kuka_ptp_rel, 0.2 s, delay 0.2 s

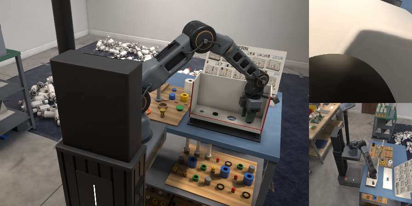R joints 53 43 86 0 52 13, 377 -415 83, 0 0 -100, -91 -41 0, 33. Torso joints 483. Base. Camera -730 -365 701, 83 29 -48, 35 -94 3

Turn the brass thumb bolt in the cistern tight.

PTP_REL {A1 0.31, A2 0.15, A3 -0.39, A4 -0.19, A5 0.14, A6 -21.96}
GRIP(23.0)
